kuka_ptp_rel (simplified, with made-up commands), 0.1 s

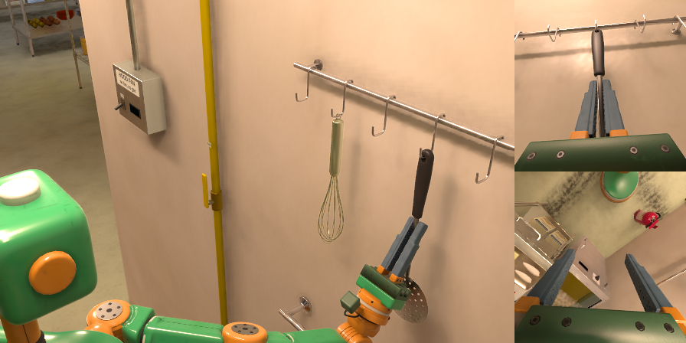R joints 157 19 -137 55 -32 115 -157, 337 -182 1354, 0 0 -100, 0 100 0, 80. L joints 90 -7 114 43 78 -73 -11, 563 349 1419, 41 38 83, 69 -72 -1, 8. Torso joints 933. Camera 420 -454 1954, -13 87 -48, 99 14 -2

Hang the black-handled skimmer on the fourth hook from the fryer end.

R: PTP_REL {A1 0.05, A2 0.05, A3 -0.01, A4 0.07, A5 -0.01, A6 -0.01, A7 0.01}
L: PTP_REL {A1 0.90, A2 -2.46, A3 -1.09, A4 6.92, A5 -1.69, A6 0.43, A7 4.07}
L: GRIP(0.0)
